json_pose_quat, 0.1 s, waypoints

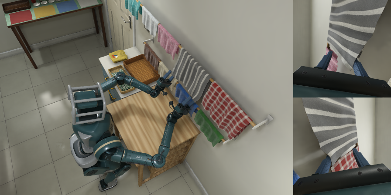R 656 -218 453, 65 0 76, -76 2 65, 65. L 661 30 459, 64 -1 77, 77 0 -64, 61. Base. Camera -5 -724 1510, 31 50 -81, 88 -48 3
{"right": {"position": [0.656, -0.218, 0.453], "rotation": [0.668, 0.243, 0.249, 0.657], "gripper": 0.065}, "left": {"position": [0.661, 0.030, 0.459], "rotation": [0.664, -0.237, 0.243, -0.666], "gripper": 0.061}, "base": [0.000, 0.000, 0.000]}

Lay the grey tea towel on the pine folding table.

{"right": {"position": [0.653, -0.217, 0.451], "rotation": [0.669, 0.242, 0.249, 0.657], "gripper": 0.058}, "left": {"position": [0.658, 0.030, 0.456], "rotation": [0.665, -0.236, 0.243, -0.666], "gripper": 0.054}}
